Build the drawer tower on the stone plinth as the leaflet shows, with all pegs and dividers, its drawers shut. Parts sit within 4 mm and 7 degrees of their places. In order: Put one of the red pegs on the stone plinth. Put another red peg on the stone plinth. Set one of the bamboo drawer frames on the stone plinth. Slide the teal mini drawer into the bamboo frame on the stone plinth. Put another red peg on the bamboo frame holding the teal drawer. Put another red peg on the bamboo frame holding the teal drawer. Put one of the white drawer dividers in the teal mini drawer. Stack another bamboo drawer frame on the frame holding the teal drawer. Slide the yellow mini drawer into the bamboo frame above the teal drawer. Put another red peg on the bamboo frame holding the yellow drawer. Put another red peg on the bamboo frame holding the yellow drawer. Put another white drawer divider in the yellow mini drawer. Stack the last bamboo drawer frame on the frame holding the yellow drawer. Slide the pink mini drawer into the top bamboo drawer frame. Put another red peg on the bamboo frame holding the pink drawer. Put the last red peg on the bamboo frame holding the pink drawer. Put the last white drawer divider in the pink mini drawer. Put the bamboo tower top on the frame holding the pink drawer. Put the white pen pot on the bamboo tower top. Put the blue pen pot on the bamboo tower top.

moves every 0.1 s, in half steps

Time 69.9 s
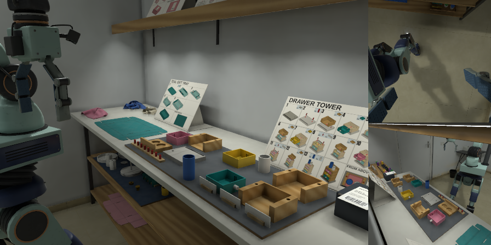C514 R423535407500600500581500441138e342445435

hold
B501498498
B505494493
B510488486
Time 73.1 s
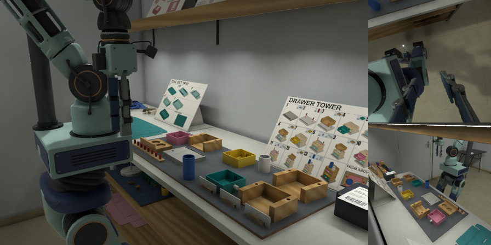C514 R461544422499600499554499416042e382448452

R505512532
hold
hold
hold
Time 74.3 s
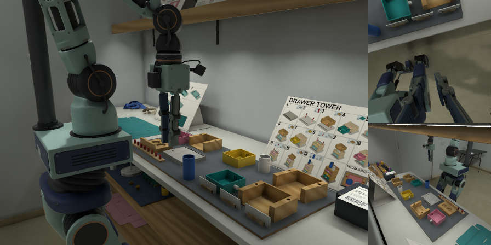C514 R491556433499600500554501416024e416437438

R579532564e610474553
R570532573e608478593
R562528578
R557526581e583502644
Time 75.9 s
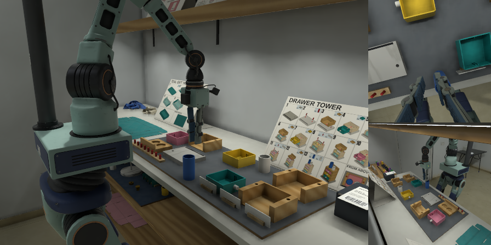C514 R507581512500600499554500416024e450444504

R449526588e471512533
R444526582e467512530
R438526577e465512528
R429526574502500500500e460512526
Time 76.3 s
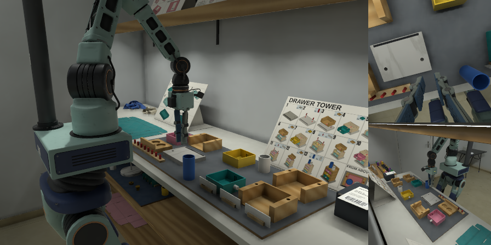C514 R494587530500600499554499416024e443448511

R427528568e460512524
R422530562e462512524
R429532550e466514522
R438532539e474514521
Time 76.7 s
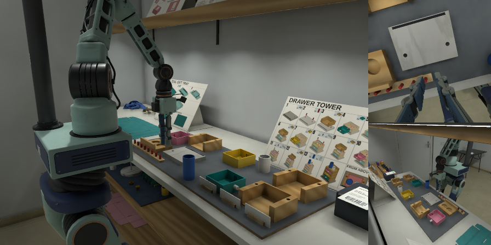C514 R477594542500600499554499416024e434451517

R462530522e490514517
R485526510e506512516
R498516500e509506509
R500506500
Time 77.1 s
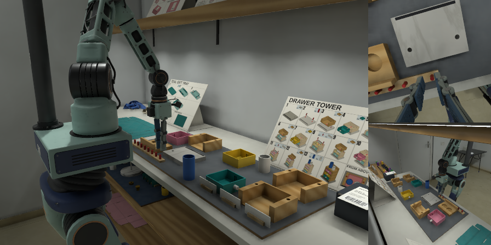C514 R474598544500600500554500416024e432454521

hold
hold
R498510496
R495520492
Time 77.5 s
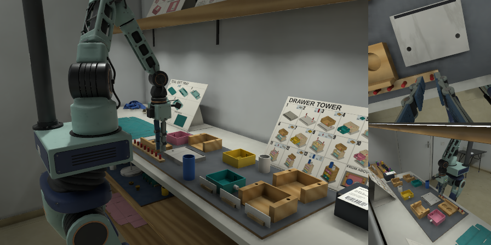C514 R473600543500600500554500416024e433454521

R497530492
R497534492
R498530496
R498522498
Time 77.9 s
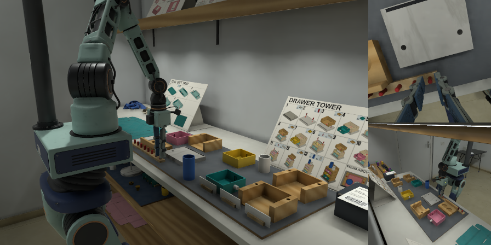C514 R473607542500600500554500416024e437457525

R500512500
hold
hold
R500500500500500500489
hold
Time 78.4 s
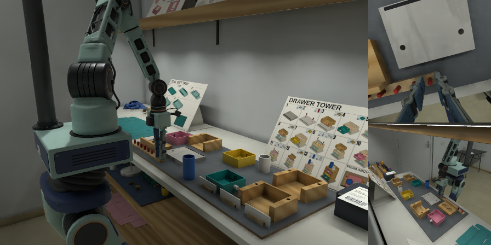C514 R473607542500600500554500416022e438458525

hold
hold
R500500500500500500487
hold
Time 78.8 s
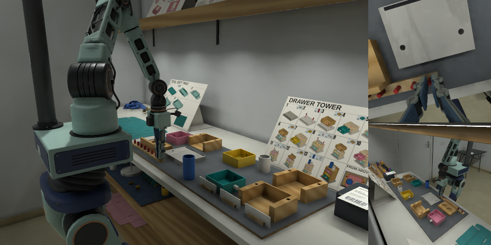C514 R473607542500600500554500416009e438458525

hold
hold
hold
hold
R500484500
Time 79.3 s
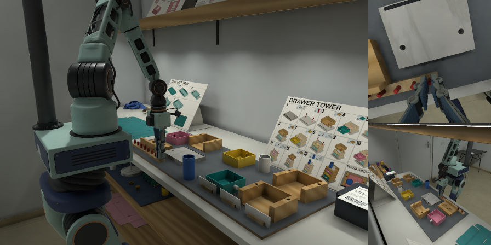C514 R473607542500600500554500416009e438458525

R502466502
R507452509
R516448522
R535454547
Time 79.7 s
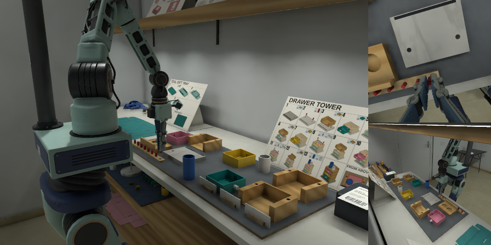C514 R475598545500600500554500416009e434454521

R549464567e492518519
R554476571e501528530
R547490562e509530531
R533508543
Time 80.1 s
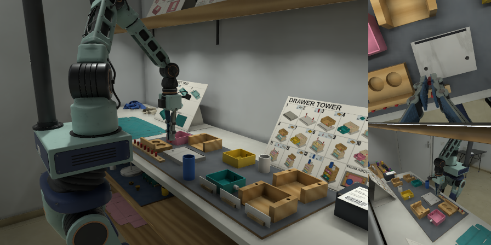C514 R485592559500600499554500416009e434459526

R514522521
R505522508
R502514502
hold
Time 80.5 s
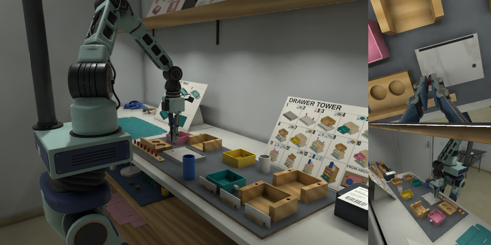C514 R487596562500600500554500416009e436463530

hold
hold
hold
R494508497
R489516491
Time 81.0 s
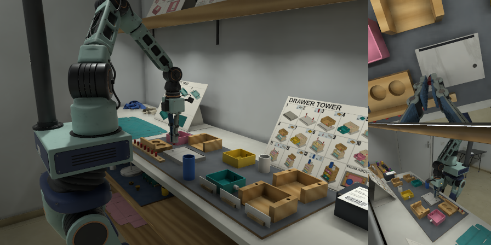C514 R487597562500600500554500416009e436463530

R491518493
R498518496
R498518498
R500518500
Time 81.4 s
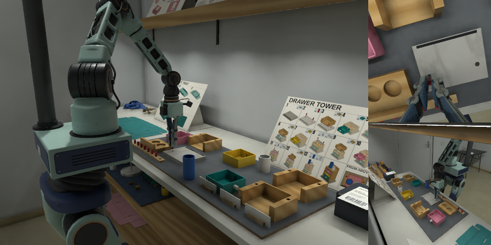C514 R485601560500600500554500416009e437464531

R502516502
R500516502
R498516500
R498516500
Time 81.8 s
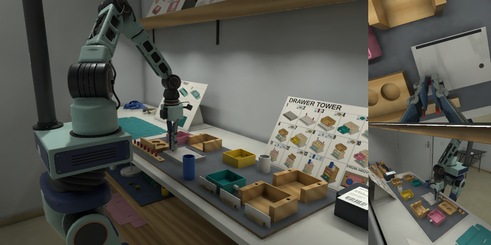C514 R486605561500600500554500416009e438466533

hold
R500504500
hold
hold
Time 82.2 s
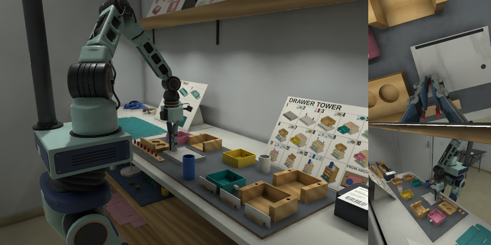C514 R486606561500600500554500416009e439467533

R500500498500500500513
hold
R500500500
hold
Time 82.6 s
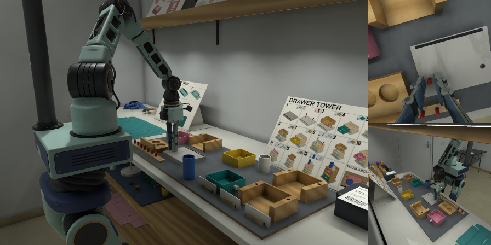C514 R486606560500600500554500416022e439467533

hold
hold
R500486502
R498468500
R489454493500500500503
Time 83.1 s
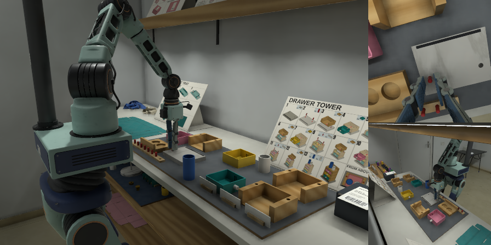C514 R485603561500600500554500416022e438465531

R474452485
R453464471e460462464
R434480461e454464463
R432498461
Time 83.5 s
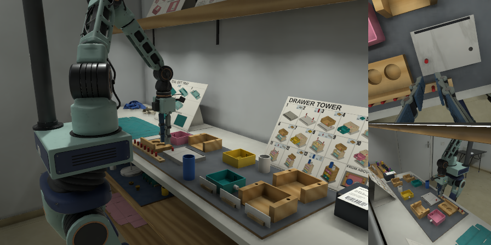C514 R476595555500600500554500416025e430456523

R445510469
R468522481
R489526493
R498518498
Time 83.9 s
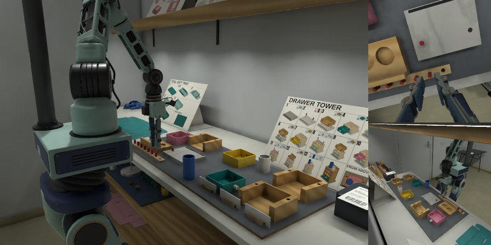C514 R468599550500600500554500416025e428455522

hold
hold
hold
R502516502
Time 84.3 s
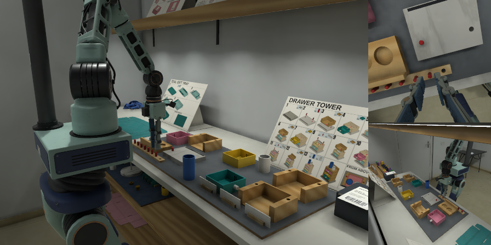C514 R468599550500600500554500416025e428456523

R502534500
R502540500
R500534500
R500518500
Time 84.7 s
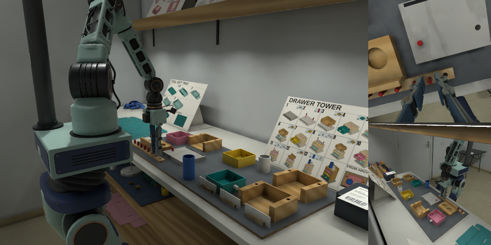C514 R468607550500600499554500416025e432460527

R500506500
hold
hold
R500500500500500500488
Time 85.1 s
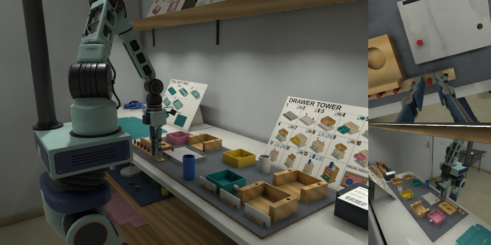C514 R468608550500600500554500416025e432460528

hold
hold
hold
R500500500500500500487
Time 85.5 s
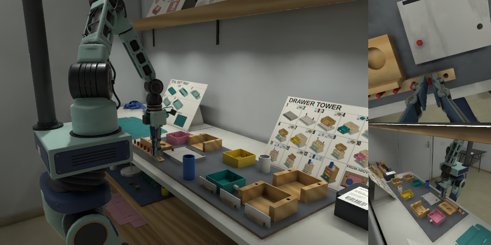C514 R468608550500600500554500416013e432460528

hold
hold
hold
hold
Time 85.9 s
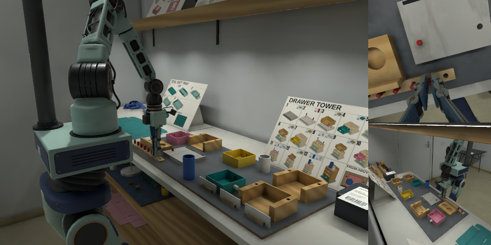C514 R468608550500600500554500416009e432460528

hold
R500482500
R502466500
R514456495
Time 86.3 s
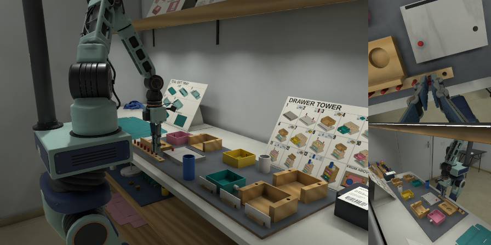C514 R468603550500600500554500416009e431458525

R529456487500500500500e498478476
R558460476e516482480
R581468468
R593476464
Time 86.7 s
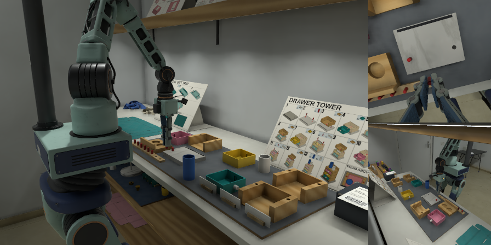C514 R483594544500600500554500416009e435454520

R593482462
R589488465
R579498468
R552512481
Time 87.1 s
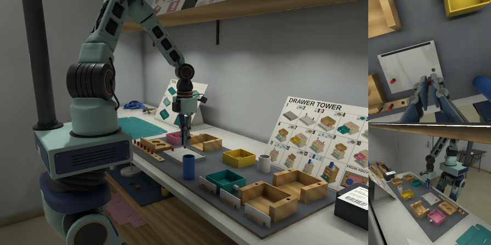C514 R501593537499600500554501416009e447454519

R525522489
R510522497
R502514500
hold
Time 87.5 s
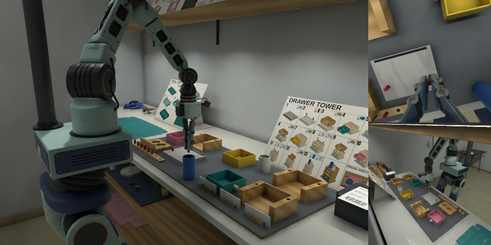C514 R503597536500600500554500416009e451457521

R498502500
hold
hold
R496512498500502500500e499508510
R492524497
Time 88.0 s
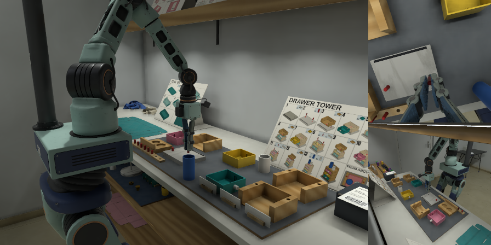C514 R502598536500600500553500415009e451458522

R494528497
R500526498
R500522500
R500518502
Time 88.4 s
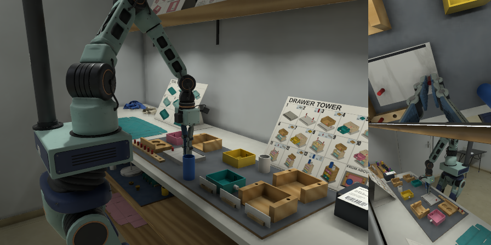C514 R502604536500600500553500415009e453461525

R500516500
R500514500
R500508500
hold
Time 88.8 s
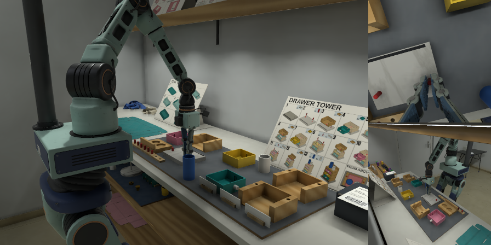C514 R501606536500600500553500415009e455462525

hold
R500502500500500500513
hold
hold
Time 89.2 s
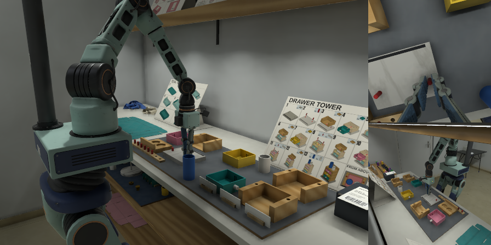C514 R501606536500600500553500415019e455462525

hold
hold
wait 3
R500484500
R502466502500502500504
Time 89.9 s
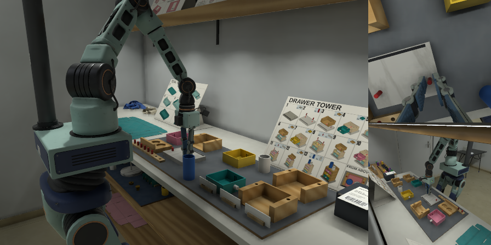C514 R501605536500600500553500415021e454461525

R508456515500512500500
R516458535500524500500
R528468557500542500500
R540474576500558500500e476542545
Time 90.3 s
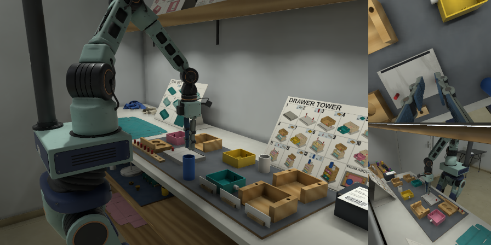C514 R505596543500600501536500407026e449460526

R545482586498564500500
R543488588500566500500
R545490588502568500500
R545490588502568500500
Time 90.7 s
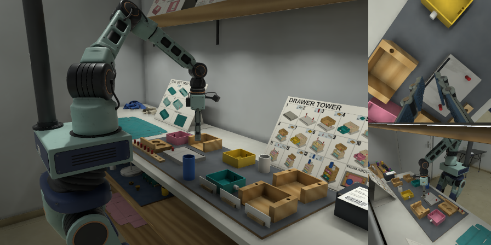C514 R515593562499600500488500401026e447473536

R545490590502568498500
R545490588502566498500
R545492588502566498500
R547496586502566498500
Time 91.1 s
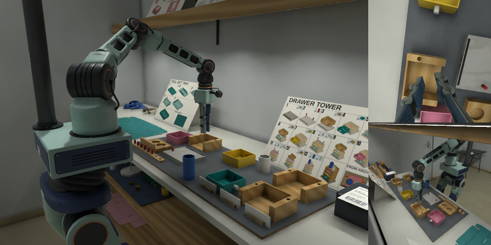C514 R525590582500600499441499420026e453488543

R540502578502558500500
R532508561504546500500
R520518536504530498500
R508522515e507526505
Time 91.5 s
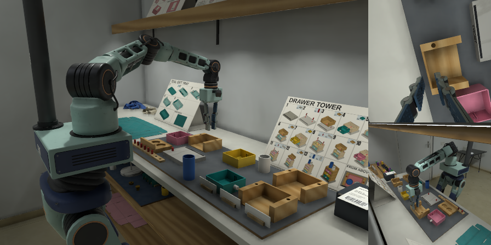C514 R531592595500600499417499444026e463501545

R502516504
R502506502502500500500
hold
hold
